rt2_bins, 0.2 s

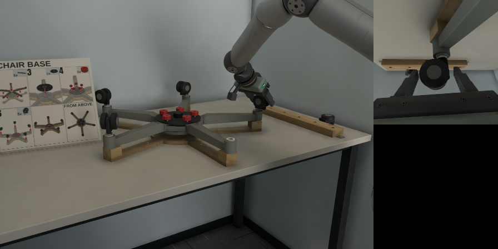R 574 -243 115, -17 -70 -70, 97 -22 -1, 71. Camera 75 974 427, 54 -79 -30, -82 -57 1

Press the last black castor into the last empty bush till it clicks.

0 128 128 140 128 127 128 89
